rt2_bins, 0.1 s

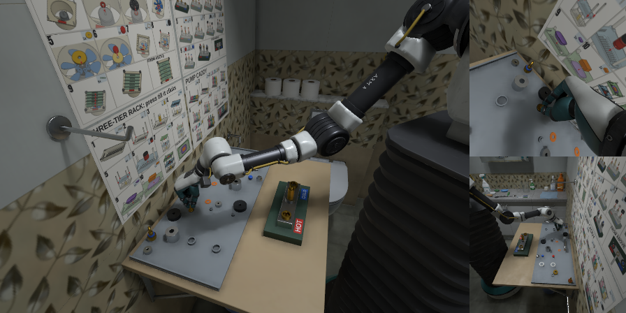R 566 -421 84, 0 0 -100, 86 -51 1, 0, tips 15 38 125, 17 53 126, 7 44 68, -10 41 60, -22 40 55. Base. Camera 654 162 638, -34 -77 -55, -91 42 -3

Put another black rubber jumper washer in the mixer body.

0 129 129 128 128 128 128 255 128 128 128 128 128 128 128 128 128 128 128 128 128 128 128 127 126 126
